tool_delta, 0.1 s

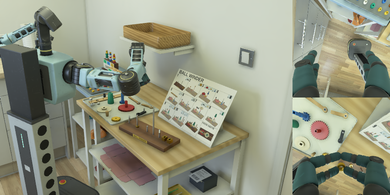R -41 635 1610, 1 100 1, 92 -1 -40, 0, tips 19 -7 109, 19 6 108, -19 12 109, -19 -13 109. L -676 574 1991, 0 100 0, 81 0 -58, 112, tips 19 66 131, 19 -66 131, -19 -66 131, -19 66 131. Base. Camera 1620, 0 40 92, 100 0 0

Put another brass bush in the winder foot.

R432563486500499490500t500500499i500498499m500497498r500503498 L500500500500500500500 B500500500
